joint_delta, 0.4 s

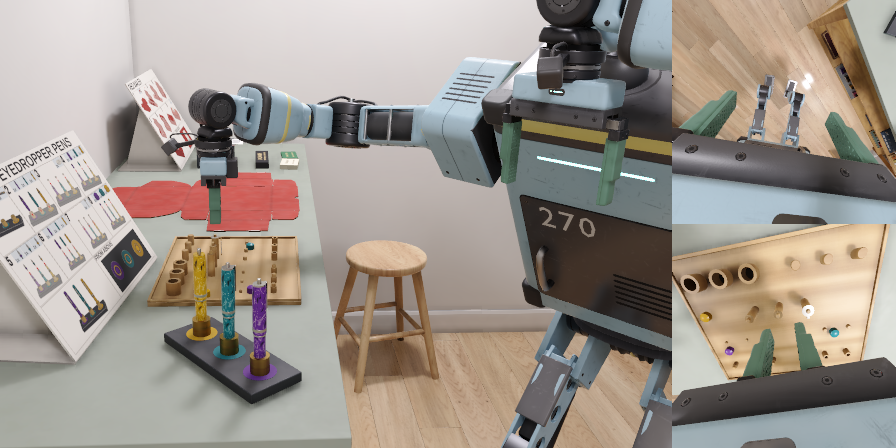R joints -10 78 50 91 81 -101 29, 353 -654 113, 1 1 -100, -60 -80 -1, 27. L joints 148 21 -82 108 -58 98 -89, 363 41 326, 0 0 -100, 0 -100 0, 110. Torso joints 382. Base. Camera 1083 393 526, -68 -66 -32, -71 71 2

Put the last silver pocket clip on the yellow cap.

R486474483452473540460500 B500500500
